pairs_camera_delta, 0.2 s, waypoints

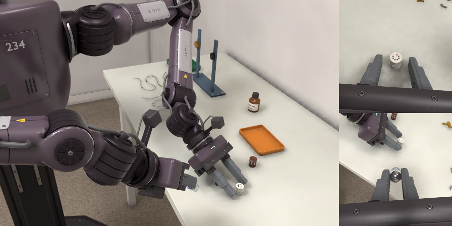R 32 136 656, 60 32 74, 78 0 -63, 18. L 164 178 804, 63 76 -18, -66 40 -64, 42. Camera 594, 1 -85 -53

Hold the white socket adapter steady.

R: position x=+0 y=+0 z=+0 grip=-17 | L: position x=+1 y=+1 z=+0
